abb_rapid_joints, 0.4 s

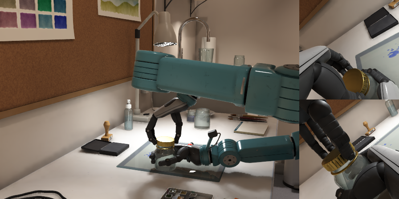R joints 62 -18 -68 42 17 0 102, 574 299 37, -8 97 -21, 100 8 0, 34, tips 16 21 122, 21 73 124, 5 68 124. L joints 112 41 -103 104 63 -103 126, 577 272 101, 1 -1 -100, -43 -90 0, 50, tips 16 -13 124, 22 -79 125, 4 -79 126. Torso joints 161. Camera -363 756 424, 89 -41 -18, -41 -91 1
T_ROB_R: MoveAbsJ [61.9,-18.3,-68.3,42.4,16.8,0.3,102.5], vmax, fine, tool0;
T_ROB_R: g_MoveTo 34.1;
T_ROB_R: Set_thumb [15.7,21.2,122.5];
T_ROB_R: Set_index [20.8,72.9,123.9];
T_ROB_R: Set_middle [5.2,67.8,124.0];
T_ROB_L: MoveAbsJ [112.4,40.6,-102.7,103.6,63.1,-102.6,126.0], vmax, fine, tool0;
T_ROB_L: g_MoveTo 50.4;
T_ROB_L: Set_thumb [16.0,-13.3,124.5];
T_ROB_L: Set_index [21.6,-78.7,125.1];
T_ROB_L: Set_middle [3.6,-78.7,125.8];
Set_torso [161.0];

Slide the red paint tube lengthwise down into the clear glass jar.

T_ROB_R: MoveAbsJ [62.1,-18.1,-68.6,42.9,17.0,-0.1,102.7], vmax, fine, tool0;
T_ROB_R: g_MoveTo 18.8;
T_ROB_R: Set_thumb [19.8,52.5,113.5];
T_ROB_R: Set_index [20.0,55.7,121.2];
T_ROB_R: Set_middle [5.2,54.1,117.2];
T_ROB_L: MoveAbsJ [116.2,37.5,-106.5,100.1,69.3,-103.9,131.5], vmax, fine, tool0;
T_ROB_L: g_MoveTo 35.7;
T_ROB_L: Set_thumb [16.5,-30.1,122.4];
T_ROB_L: Set_index [21.0,-67.8,123.5];
T_ROB_L: Set_middle [3.8,-71.6,124.5];
Set_torso [160.0];
